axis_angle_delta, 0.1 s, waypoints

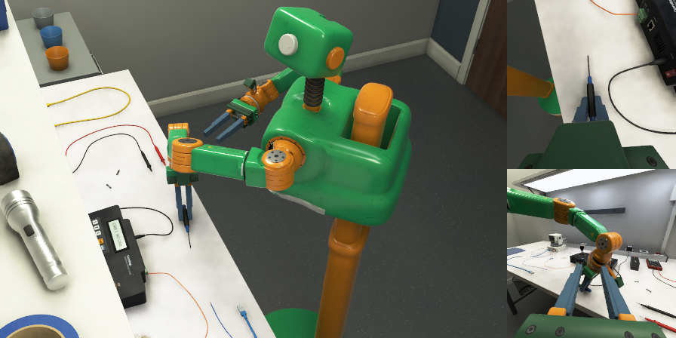R 316 -41 187, 32 94 -10, 94 -33 -9, 35. L 336 110 16, -23 37 -90, 85 53 1, 13. Camera -226 1249 1353, 23 -70 -68, -94 -35 4

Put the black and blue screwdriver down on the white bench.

right position: 0.0 0.0 0.0; rotation: -0.55 -0.20 0.81 0.6
left position: 0.0 0.0 0.0; rotation: 0.77 0.63 0.09 0.4; gripper: 2.3
